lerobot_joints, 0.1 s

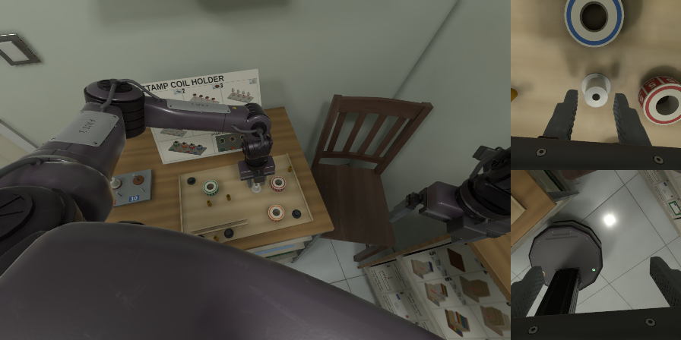R joints -35 129 36 131 -65 19 159, 372 -243 293, 0 0 -100, 0 -100 0, 110. L joints 70 36 -98 89 -69 -16 -4, 458 160 56, 0 0 -100, 58 -82 0, 37. Torso joints 849. Base. Head 22 58. Camera 120 25 726, 49 20 -85, 38 -93 0
{"right_j1.pos": -34.9, "right_j2.pos": 128.7, "right_j3.pos": 36.1, "right_j4.pos": 131.3, "right_j5.pos": -64.8, "right_j6.pos": 19.1, "right_j7.pos": 158.7, "right_grip.pos": 100, "left_j1.pos": 69.8, "left_j2.pos": 36.2, "left_j3.pos": -97.9, "left_j4.pos": 88.7, "left_j5.pos": -69.3, "left_j6.pos": -15.7, "left_j7.pos": -4.1, "left_grip.pos": 33, "t1.pos": 849.3, "forward.pos": 0.0, "left.pos": 0.0, "turn_left.pos": 0.0, "pan.pos": 22.1, "tilt.pos": 58.0}

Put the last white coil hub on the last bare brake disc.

{"right_j1.pos": -34.9, "right_j2.pos": 128.7, "right_j3.pos": 36.1, "right_j4.pos": 131.3, "right_j5.pos": -64.8, "right_j6.pos": 19.1, "right_j7.pos": 158.7, "right_grip.pos": 100, "left_j1.pos": 68.3, "left_j2.pos": 35.3, "left_j3.pos": -98.6, "left_j4.pos": 86.5, "left_j5.pos": -67.4, "left_j6.pos": -16.1, "left_j7.pos": -5.6, "left_grip.pos": 33, "t1.pos": 849.2, "forward.pos": 0.0, "left.pos": 0.0, "turn_left.pos": 0.0, "pan.pos": 22.1, "tilt.pos": 58.0}
